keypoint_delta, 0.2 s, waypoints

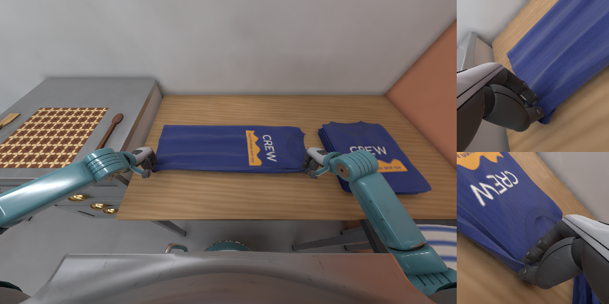R 310 535 300, 0 100 0, 1 0 100, 1, tips 15 32 125, 21 48 125, 3 48 125. L -303 536 302, 0 100 -1, 0 -1 -100, 0, tips 17 -46 122, 21 -58 126, 3 -50 123. Base. Head 0 55. Camera 1362, 0 82 57, 100 0 0

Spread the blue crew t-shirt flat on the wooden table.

R499501499500500504500500495t505539481i497475486m503487493 L500500499t503474486i499527487m502508496
